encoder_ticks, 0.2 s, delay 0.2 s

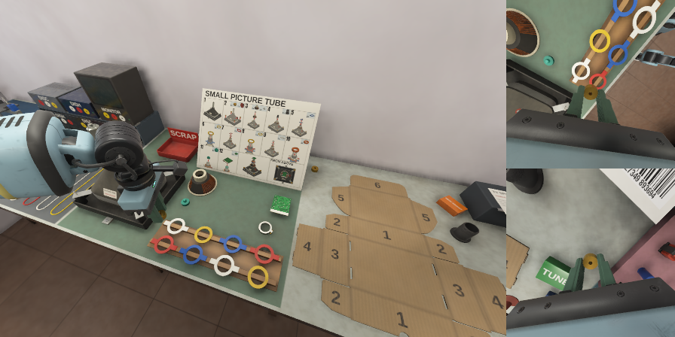R joints 99 80 -98 51 -76 69 -62, 380 -748 34, 0 0 -100, 52 -86 0, 25. L joints 125 49 -107 111 -88 78 154, 472 233 132, -1 0 -100, -100 -5 1, 23. Torso joints 405. Base. Head 0 44. Camera 197 -1 554, 72 0 -70, -1 -100 0
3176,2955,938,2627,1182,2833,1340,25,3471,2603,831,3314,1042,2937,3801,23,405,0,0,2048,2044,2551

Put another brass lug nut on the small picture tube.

3211,3025,974,2894,1074,2865,1218,19,3471,2603,831,3314,1042,2937,3801,19,406,0,0,2048,2044,2551
